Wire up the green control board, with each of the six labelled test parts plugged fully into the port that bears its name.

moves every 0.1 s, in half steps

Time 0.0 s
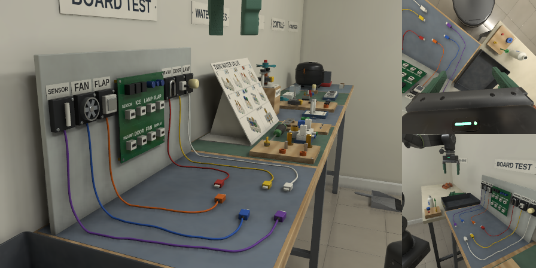C514 R509499387500600500530500405110e601443391

R502500500500500500460
R503506508500498502460
R502516522498496504460
R501534546496490506500
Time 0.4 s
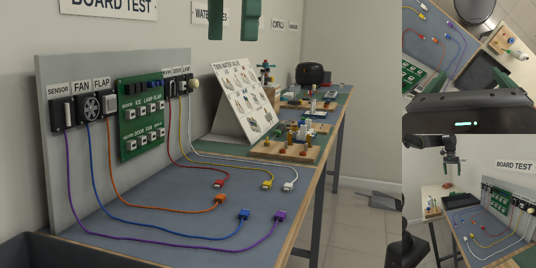C514 R509502390498600499533500405106e602443391

R501554572495482510500
R503568590493474517460
R503574596493470519460
R503574596491468519478
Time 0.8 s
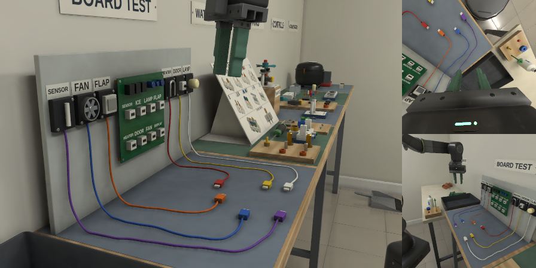C514 R509517409488599492551499414033e606442396

R501574594488466521500
R503574594486464521500
R503574594485464519500
R501574594485464517500
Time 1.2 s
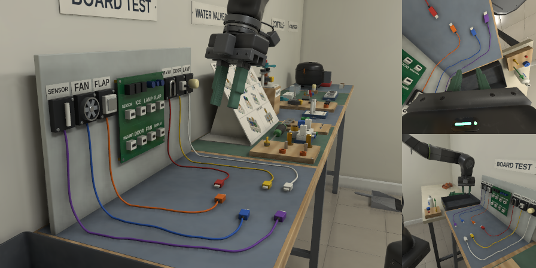C514 R509533430478595476571499430033e601443402

R501574594485464517500
R501574594483464515500
R503572592483464513500
R501574590483468511500
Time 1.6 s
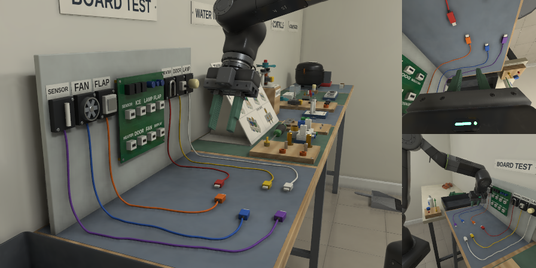C514 R509549450477588458587500451033e586450418

R503578588485470509500
R502580578486476507500
R503576562490482505500
R503560542494490502500
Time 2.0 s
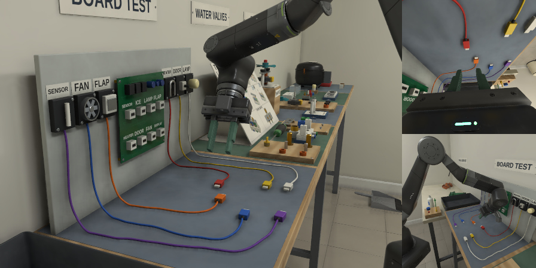C514 R509566466481582446594500466033e572463437

R502540526
R501520512
R502506504
hold
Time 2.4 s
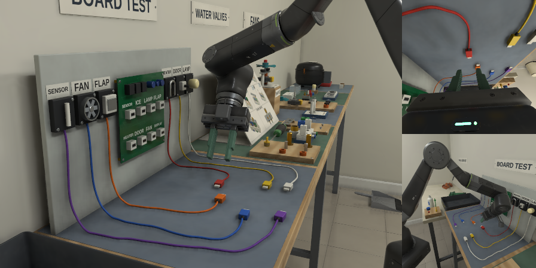C514 R510570469481582446594500466033e569467442

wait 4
R502498496
hold
hold
R502498498
hold
R502500498
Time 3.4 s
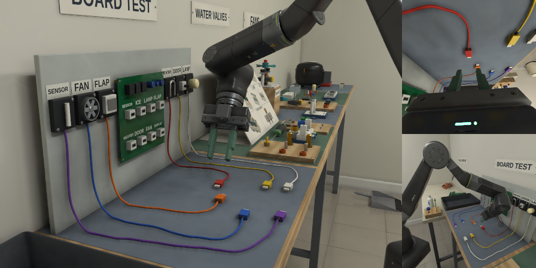C514 R510570469481582446594500466033e569467441

R504512498
R504528498
R504540500
R504544500
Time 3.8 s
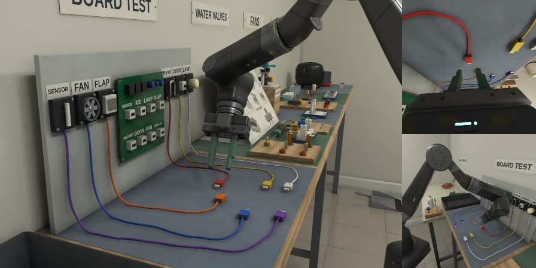C514 R510577469481582446594500466033e568469443

R504544500
R504542498
R502530498
R502518498500500500467
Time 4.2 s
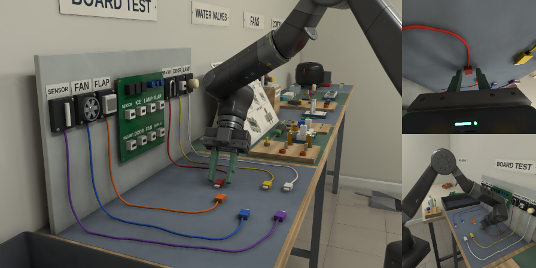C514 R510585468481582446594500466033e565473446

R502506500
hold
hold
hold
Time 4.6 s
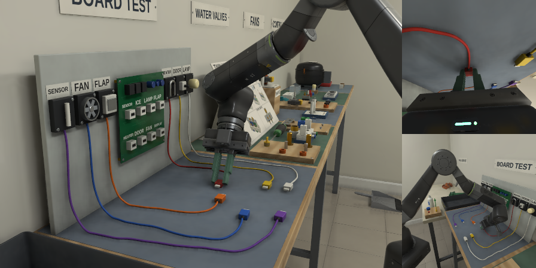C514 R510586469481582446594500466017e564474446

hold
R502494498
R502478498502502502500
R500460496502508502500
R493444492500524500500
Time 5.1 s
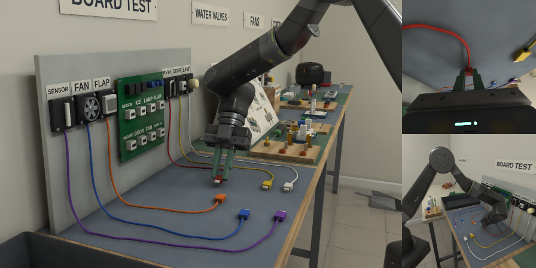C514 R510581468479582447593501464017e567471444

R487440487498540500500
R483444481500550500500
R476452476500552500500
R472462474500550500500
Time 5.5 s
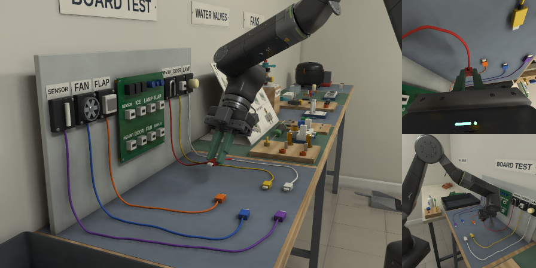C514 R506570465463582457576500435017e575461436

R470468474500550500500
R470474472500550500500
R470476470500552502500
R468478470500552502500
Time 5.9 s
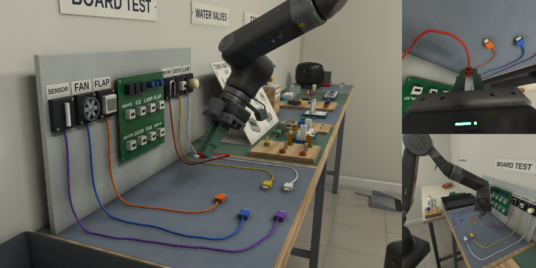C514 R499564459449582474546500411017e580454425

R468478470500550500500
R466480472500550500500
R464482475500552500500
R462482475500552500500
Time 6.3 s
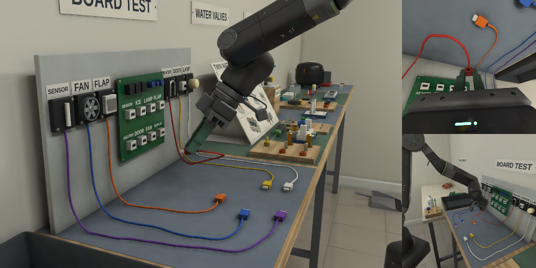C514 R492560454443582494510500400017e582451415

R458484479500550500500
R451486486500548500500
R447490490500548500500
R444494500500540502500
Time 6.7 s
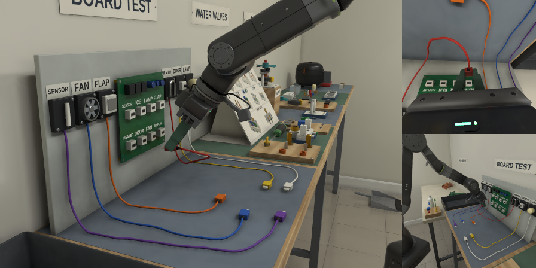C514 R481558450446583515474500403017e577452408

R444500508500532502500
R457504513500518502500
R471502512
R489498509500502502500
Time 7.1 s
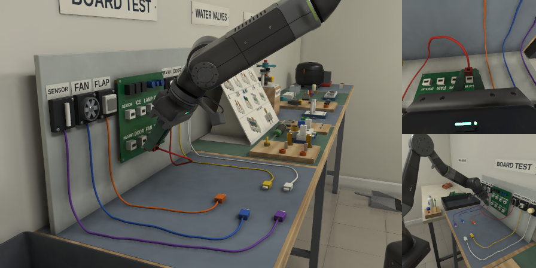C514 R471558453447582523461500408017e570456408

hold
hold
hold
hold
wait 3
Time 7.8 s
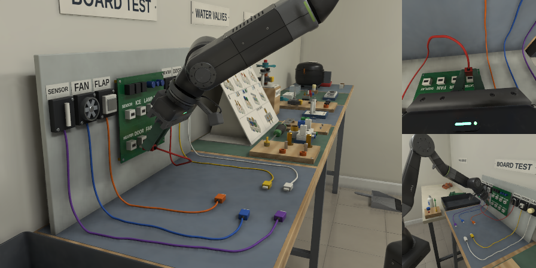C514 R471558453447582523460500408017e569456408

R494498502
R486498507
R484498507
R486498505
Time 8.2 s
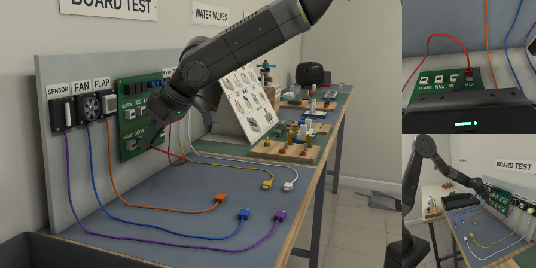C514 R467558454447582523460500408017e567457409

R488498503
R488498505
R488496505
R484496507
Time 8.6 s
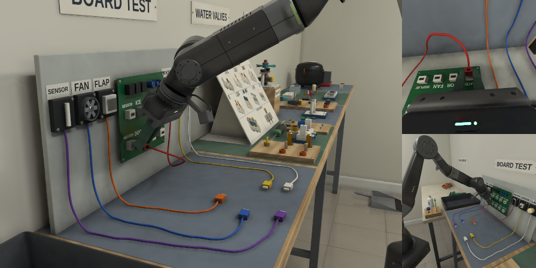C514 R466558455448583523460500408017e566459409

R479496510
R477496510
R477498510
hold
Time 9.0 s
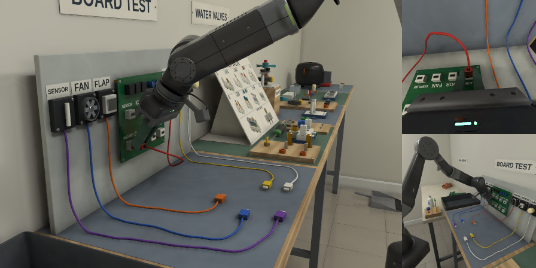C514 R464558456449583522460500408017e564460410

R490496505
R496496502
R502496500
R506496498
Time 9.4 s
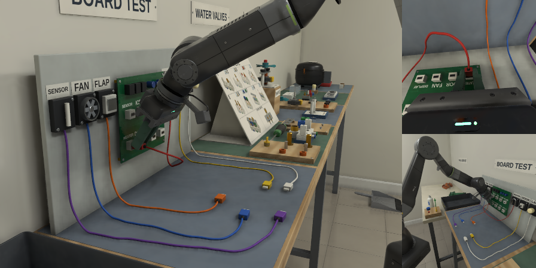C514 R464558456448582523460500408017e565459410

R508496497
hold
hold
R504496498
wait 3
R504496498500500500512
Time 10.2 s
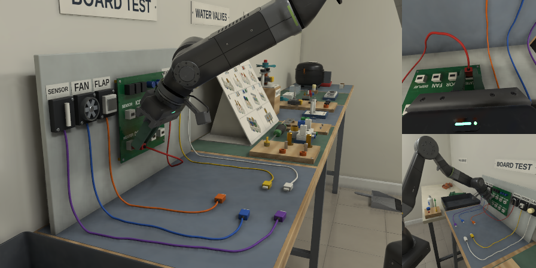C514 R464559456447582523460500408017e565459409

hold
hold
hold
hold
hold
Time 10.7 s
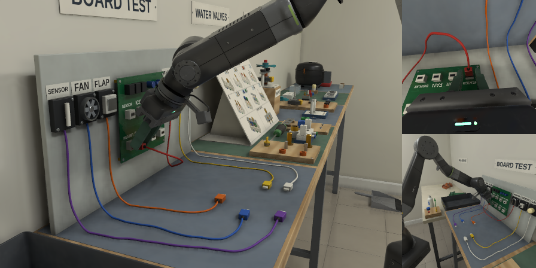C514 R465558455447582523460500408029e565459409

R508494497
R521482492
R539470483500504500500
R562462471500520500500
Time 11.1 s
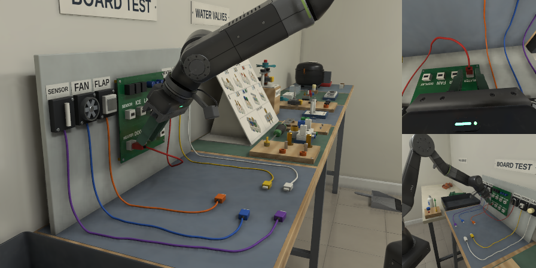C514 R470554453448582524457500410029e569456408

R577468462500536500504
R579488462500546500500
R572506465500550500500
R564516467500554500500
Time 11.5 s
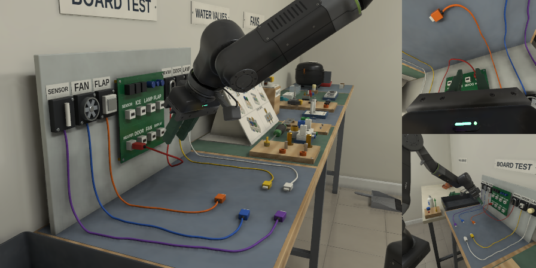C514 R486553445460582541429500429033e580450402

R560520469500554500500
R558524472500554500500
R558524474500554500500
R556522472500554500500
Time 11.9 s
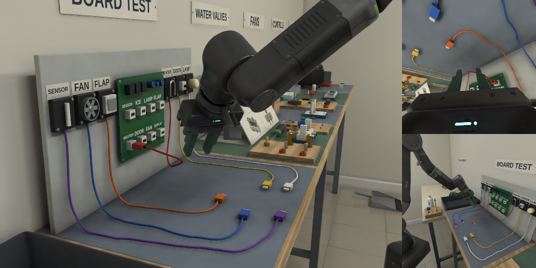C514 R498558439479582554407500462033e579450397

R556524472498554500500
R556526472498554500500
R558530472500554500500
R558534472500554500500
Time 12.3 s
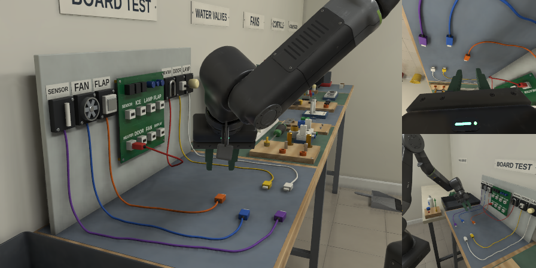C514 R510564433501582558400500502033e576452393

R556542472500552500500
R552550474500546500500
R543550479500536498500
R529538486498522498500
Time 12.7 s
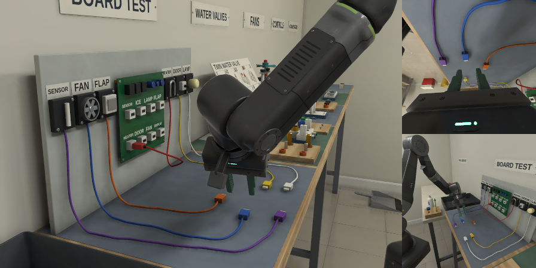C514 R520574428519582555405500532033e569456390

R517526493
hold
R504502500500500500500
hold
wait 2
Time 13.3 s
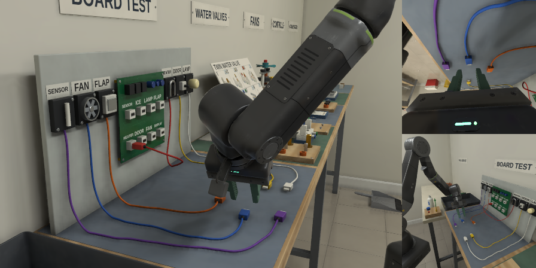C514 R521577428520582554406501534033e567457389

hold
hold
R500500502
hold
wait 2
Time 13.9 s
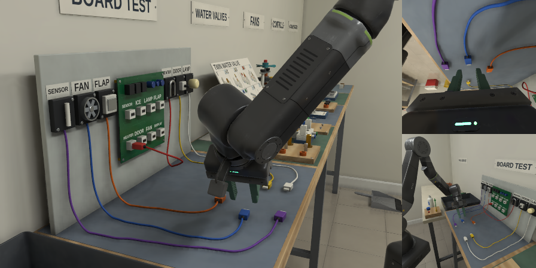C514 R521577428520582554406501534033e566457389

R502510500
R502524500
R502534500
R502534500500498502500
